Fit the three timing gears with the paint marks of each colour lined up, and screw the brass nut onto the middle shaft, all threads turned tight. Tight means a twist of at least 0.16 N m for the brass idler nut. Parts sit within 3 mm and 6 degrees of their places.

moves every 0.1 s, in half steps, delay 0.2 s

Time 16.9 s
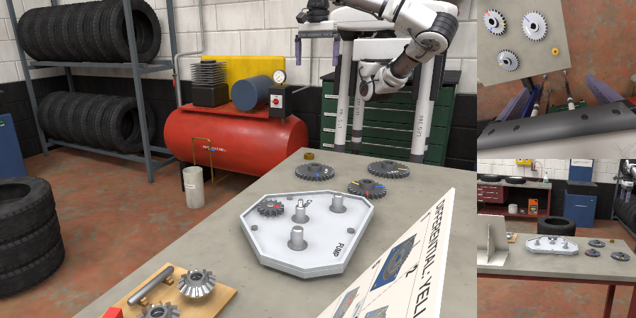C520 R561531546500600500415500552110e638510516

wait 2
B500498501
B500496503
B500494505
B500493507
B499492508
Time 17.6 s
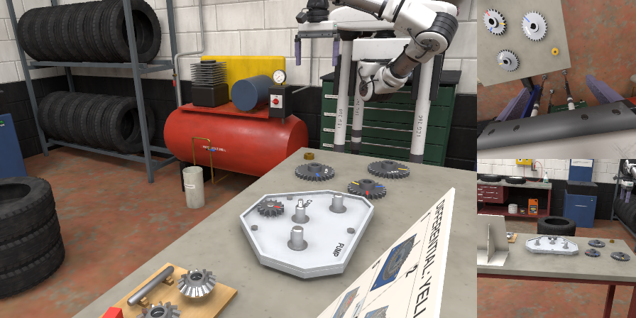C520 R561531546500600500414500552110e638510516

B499490510
B499488511
B500485513
B500484514
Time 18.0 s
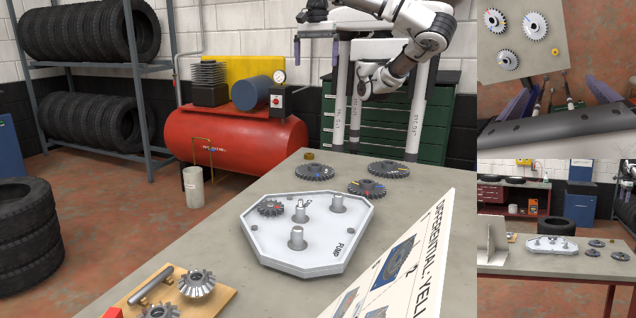C520 R561531545500600500413500549110e638510518

B499482516
B499481517
B499479519
B499477520
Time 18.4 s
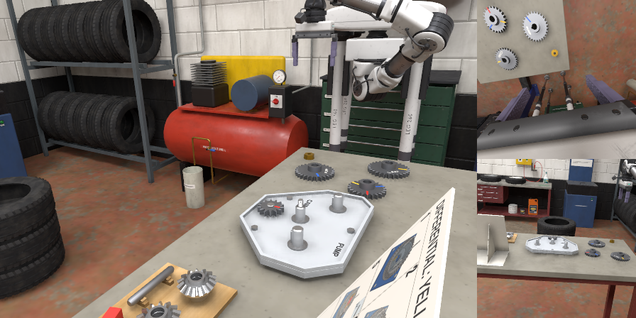C520 R559531545500600500411500546110e637510521

B499476522
B499474523
B499473524
B499471526
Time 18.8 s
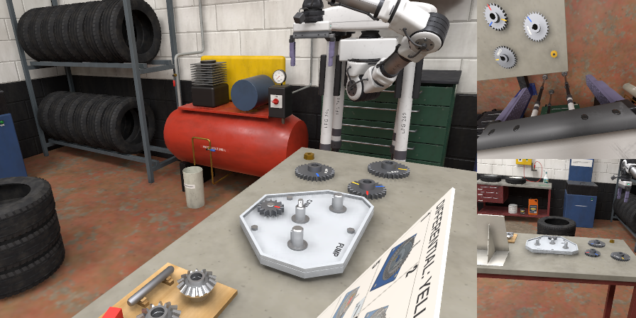C520 R557531544500600500408500539110e637510525

B499470527
B499468529
B499466529
B500465531
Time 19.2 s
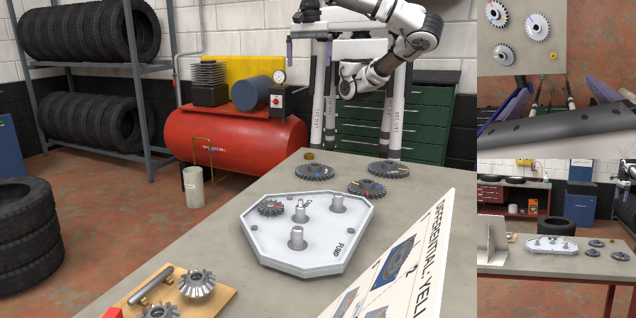C520 R554531543500600500406500533110e635510530

B500464532
B499463533
B499462534
B499461535
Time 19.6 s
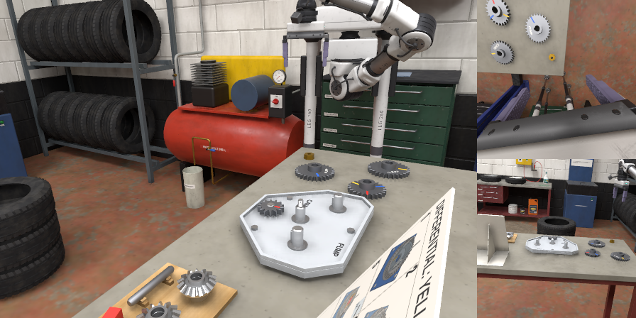C520 R551531542500600500403500525110e633510536

B499459537
B499458538
B499457538
B499456539
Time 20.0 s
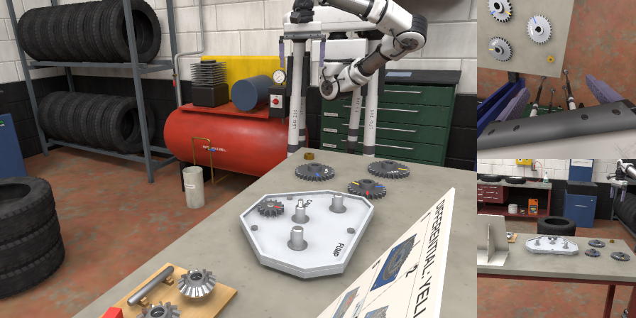C520 R548531540500600500401500515110e630510543

B499455540
B500455541
B500454541
B499453542
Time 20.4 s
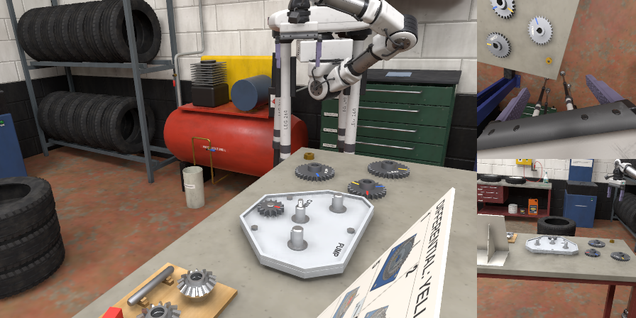C520 R545531537500600500400500502110e626510549

B499452543
B499452543
B499451543
B499451544
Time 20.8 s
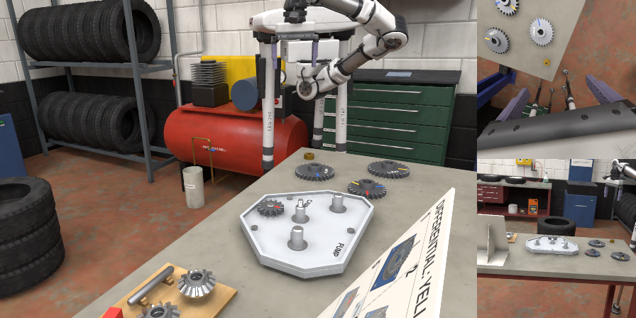C520 R542531535500600500400500492110e621510556

B500450545
B500450545
B499450545
B499450545
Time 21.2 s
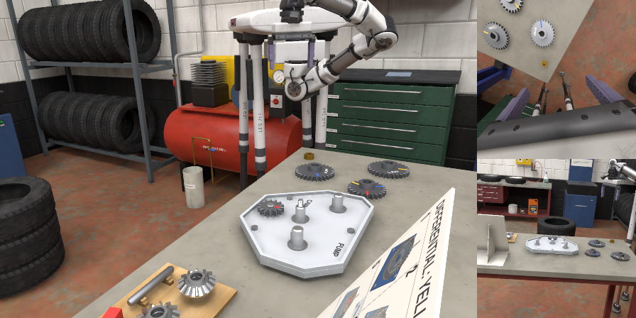C520 R539531531500600500402500479110e615510562

B499449545
B499449545
B499449545
B500449546
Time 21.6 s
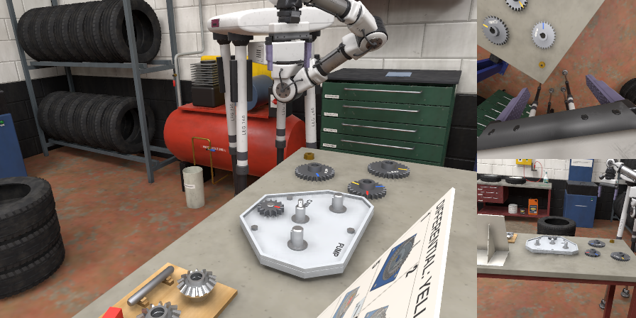C520 R537531527500600500406500467110e608510568

B500449546
B500449545
B499450545
B499450545
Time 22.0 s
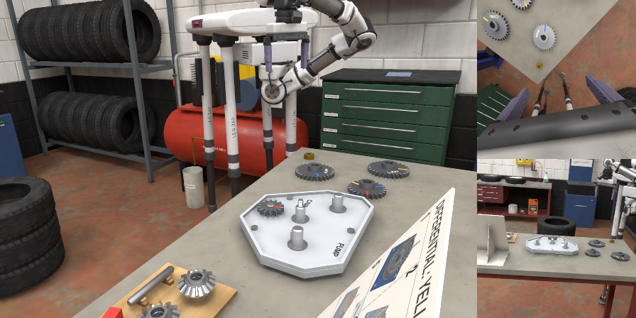C520 R535531523500600500411500455110e601510572

B499451544
B499451544
B499451543
B499451543
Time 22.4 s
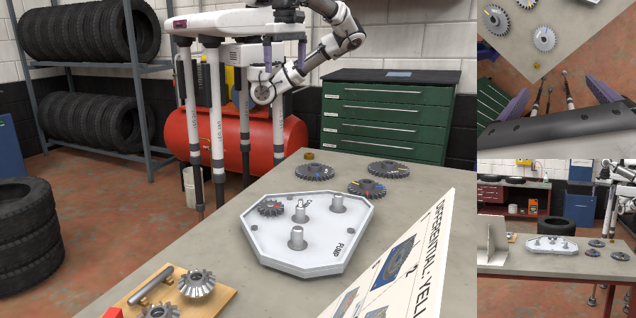C520 R534531519500600500417500444110e593510576

B500452542
B500453542
B499454542
B499455541
